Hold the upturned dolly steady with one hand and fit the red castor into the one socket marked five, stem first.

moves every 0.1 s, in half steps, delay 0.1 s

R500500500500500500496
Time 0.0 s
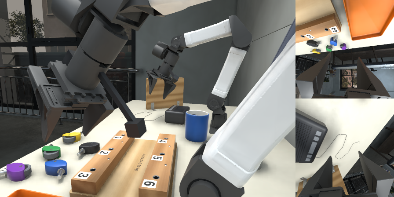C510 R512537476453587517419466452075 L463537335448583520441483421075

R496502493502496500500
R492504481504488499494
R488506470506478499500
R486508462508470498496
R486510458510464498500
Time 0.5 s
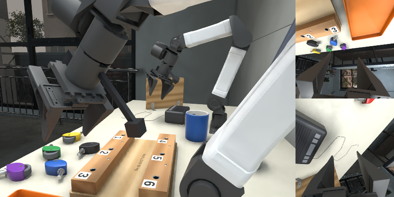C510 R511538472452587514424467444061 L463537335448583520441483421075

R485510456511462496495
R486510458511460496500
R486508462512460498496
R487508464512460498500
R487508464512460498496
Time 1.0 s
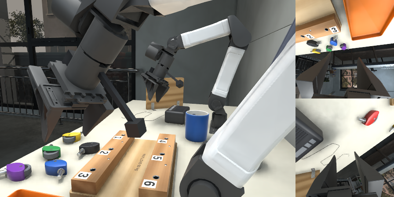C510 R507540461451587506447476419053 L463537335448583520441483421075

R487508464510460498500
R487508464510460498496
R485506464512460498500
R485506464511460496496
R487508464511460496500
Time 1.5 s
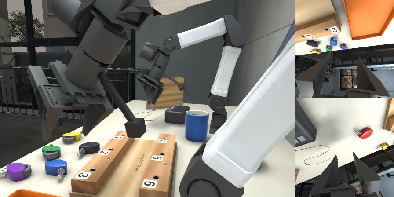C510 R504542453452588499473484405040 L463537335448583520441483421075

R489510463511460496500
R489510463512460498500
R487510464510460498500
R487514466509460496500
R488518468511460496497
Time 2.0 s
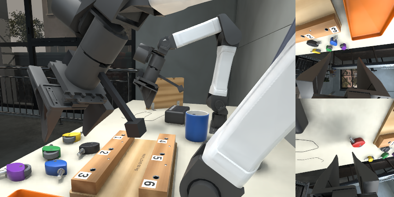C510 R500545444457590491507493400041 L463537335448583520441483421075

R488522472510464498500
R488526478510468498500
R489528484508474498500
R490532490504482499500
R493526493502490500500
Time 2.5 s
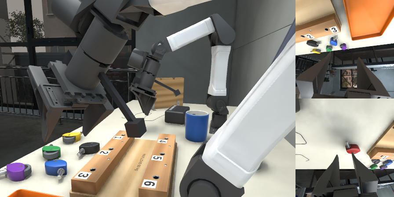C510 R498551439461591487530500405038 L463537335448583520441483421075

hold
hold
hold
R503518493500496500500
R504534487500494502495
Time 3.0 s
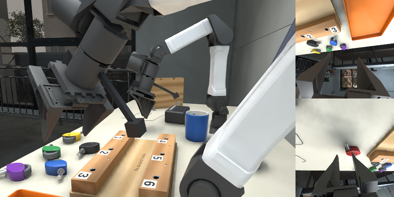C510 R497553439461591487532500405038 L463537335448583520441483421075

R501546485502494502500
R497548486502494502500
R496544491
R497536494500498502500
R498522498
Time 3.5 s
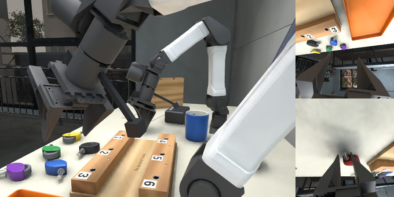C510 R497563436461591486536501407033 L463537335448583520441483421075

R500510500500500500497
hold
R500500500500500500467
hold
hold
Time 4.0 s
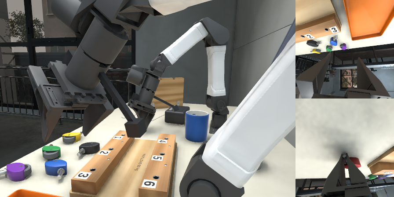C510 R497564436461591486536501407009 L463537335448583520441483421075

hold
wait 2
R500480500498498502500 L500496518507504503500
R500460498497496505500 L498490539513508506500
R497444494490488512500 L495486560522512510500
R494438491485482519500 L497484570529514513497
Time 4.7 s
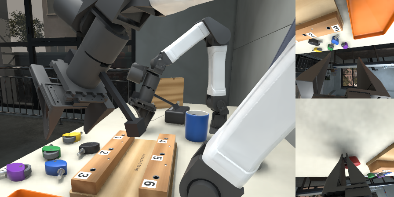C510 R497560436459590484537501407009 L463536339447581527439486422075

R493440487483478526500 L502480571531518512500
R494444481483476528500 L503476569531520512500
R493450477483474528500 L507474566531522512500
R492454471483474528500 L510474561533522512500
R493458467485474529500 L515472556533524512500
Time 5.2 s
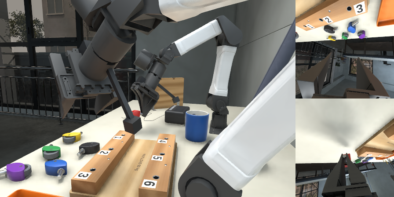C510 R496547432447577464554498416009 L464531355446565554428498431072

R493458467485474529500 L518472551531526512497
R492458469486474531500 L522470551529526513500
R493458467486474531500 L524470548529526511500
R493460467488476531500 L527470546529528511500
R493460467490476533500 L531470543529528511500
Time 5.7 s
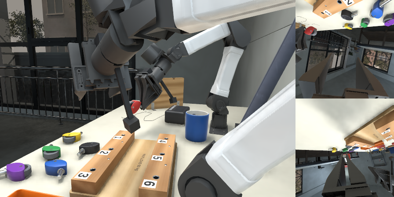C510 R495539425441561447568503427009 L468525366454546576416505446069

R492460469490474533500 L535468542527530511500
R491458467490474533500 L536468540526530509497
R493458465490474533500 L542468537524530509500
R493456467492476534500 L547466534524532509500
R493454465492476534500 L553464530523532512500
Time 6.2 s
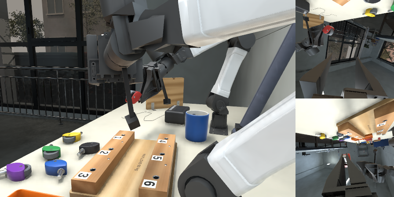C510 R494529417441540430580518443009 L477516377473523594404507471066

R493452465492476534500 L556466528523532512500
R493454465494478532500 L556468526518530511500
R495454464496480529500 L552472526516528509500
R495458466496484521500 L542480528511520506500
R496462470496490513500 L532486530507512503500
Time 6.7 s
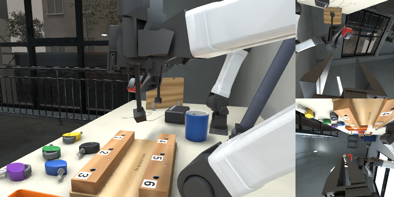C510 R492521410446524420582534454009 L489509382494507600400502494066

R496472478 L519492523
hold
hold
hold
L491508514500502498500
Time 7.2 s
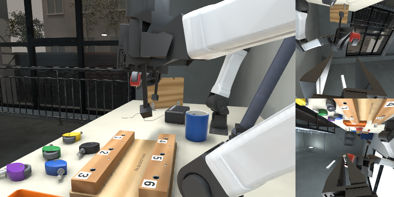C510 R492516406448520417582537457009 L493508386500504600400501500066

L485518529495506493500
L479528539492508489500
L478530543491510487492
L478532545492510489500
L479530547494508491492
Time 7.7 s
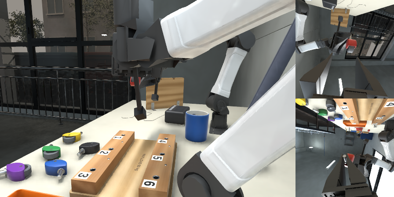C510 R492516406448520417582537458009 L490513393505509599400507504058

L486524552
L494514554500502498496
L499508549
L499504539
L501502524
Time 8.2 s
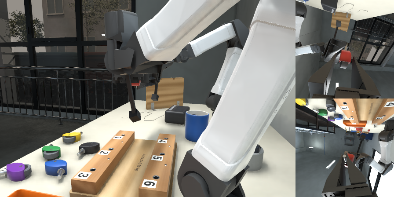C510 R492516406448520417582537457009 L487518405509512599401512508046

hold
hold
L498498500502500502460
L498498500502500502460
L500498500500500500460
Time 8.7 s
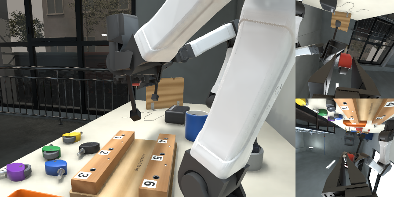C510 R492516406448520417582537457009 L487518407509512599401511508045

L498500500500498500475
L498500500
hold
hold
R500494498500498502523
hold
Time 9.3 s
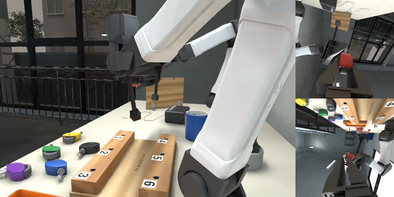C510 R492516406448521417582537457015 L487518407509511599401511508024

R500496498
R500500498500500502500
R505500507500500500513 L500508490498500500500
R513504526502498498500 L505522473492500502500
R518512537506496491519 L513536453485500507500
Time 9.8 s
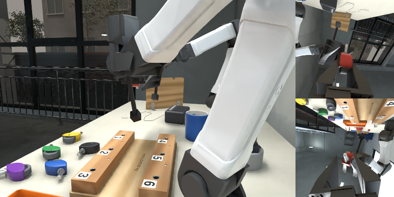C510 R493516408448521417583537458045 L488520405509513599401511508024

R514524542513492481500 L522542437474502513500
R506538529517490474511 L527542429466506515500
R492550510519490470500 L530538427462510516500
R478558494521490469500 L533528428464512515500
R471562485521490469500 L537520430464516513500
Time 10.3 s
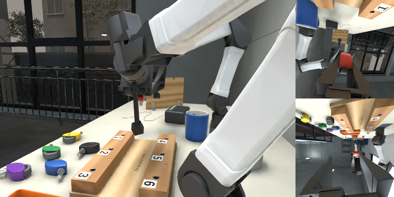C510 R493523413458538417591526467075 L493529391511537592401503511024

R470564481521488469500 L540516433465518511500
R469568479520488468500 L539512431465522511500
R469568478519490470500 L538512435469524510500
R471566477517492472500 L536516442473524507500
R475560476514494479500 L530524455478520504500
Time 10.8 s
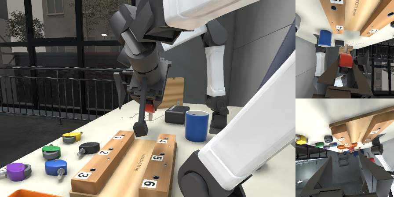C510 R485540408479559422597506478075 L503534373521564574404499529024

R481552477509496486500 L521534471486514503500
R488538482507496493500 L511532486492508502500
R496520491 L505518493
L502506498500502500500
L500500502
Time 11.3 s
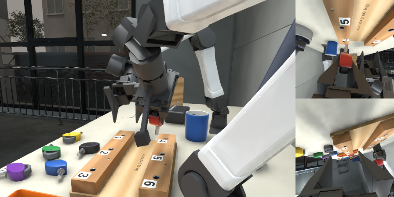C510 R482547404485564425598500481075 L506540368525570567406500535024

hold
R498508492500498502500 L501504496498500498500
R495520476500496508500 L508516486493500493500
R493534467500494512497 L514528479490500490500
R493544463500494512500 L516534477490500492500
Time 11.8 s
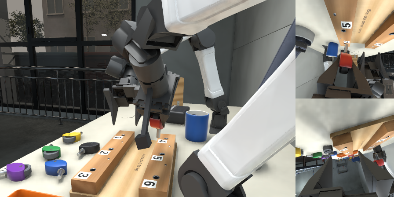C510 R482550401485563424599504483072 L507543366528572564406505535024

R494548471500494510500 L515534481495502493500
R497544484 L510528490
R499534494 L506520497
hold
R500508500
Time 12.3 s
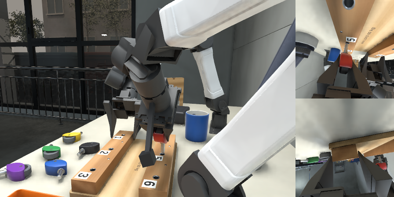C510 R481559397484563424599509486072 L509549363530573561407509535024

L500500502502500502500
R500502500500500500460
R500502500500500500460 L498498502
R500502500500500500460
R494500501500502502490
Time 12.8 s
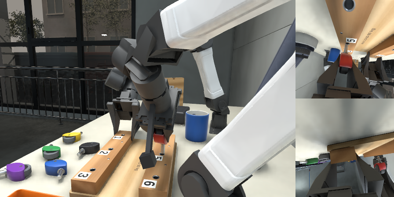C510 R482559397484562423599508486052 L509549363530573562407509535024

R496500501500502502490
R496500499500500502490
hold
hold
R496500501
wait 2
L497500505500500498500
L496502509
hold
L497500507
L499500504
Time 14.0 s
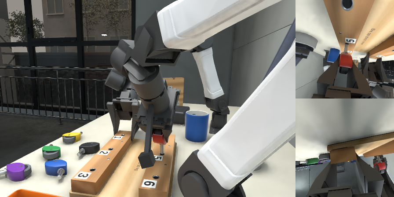C510 R482559397485562423599508486052 L509549364531573561407510535024

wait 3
L500500502500500500500
L502504502
L500506502
L500506498
L497506496
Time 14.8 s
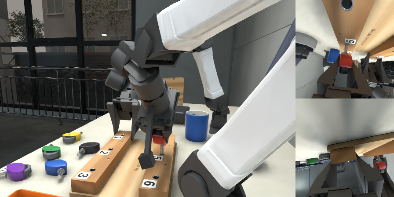C510 R482559397485562423599508486052 L509550364531573561407510535024

L499506496
L499508494
L500512492
L501512494
L501510494
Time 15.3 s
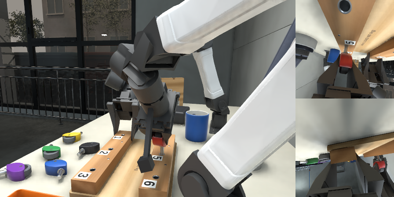C510 R482559397484562423599508486052 L508551364531572562407509536024

hold
hold
hold
L500512492
L500518492494500501500
L500522492492500502500
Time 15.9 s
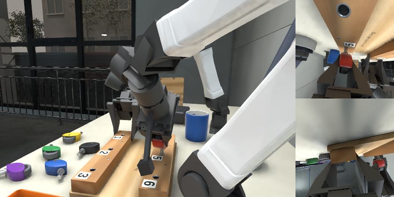C510 R482559397484562423599508486052 L508553364531572562407509536024

L500522490492500502500
L500522490
L500522490
L500518488
L500516488
